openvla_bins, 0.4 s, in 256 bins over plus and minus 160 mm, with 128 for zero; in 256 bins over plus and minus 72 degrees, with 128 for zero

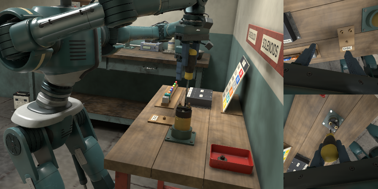R 160 -110 917, -5 95 31, -84 12 -52, 29. L 174 -77 1113, -7 95 30, -63 19 -75, 74. Base. Camera 428, 6 -95 -30

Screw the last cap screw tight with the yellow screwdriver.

130 128 128 124 205 152 0 128 128 128 128 128 128 171 128 128 128
